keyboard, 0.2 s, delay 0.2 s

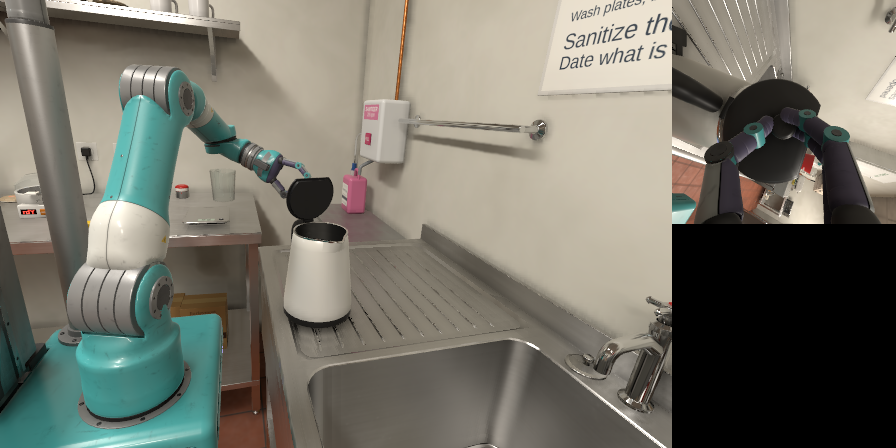R -60 158 763, 90 39 -20, 41 -91 7, 9, tips 0 -16 121, 10 4 121, -10 10 123. Camera 436, 2 31 95, 100 -6 0

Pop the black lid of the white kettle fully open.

> a1 x9
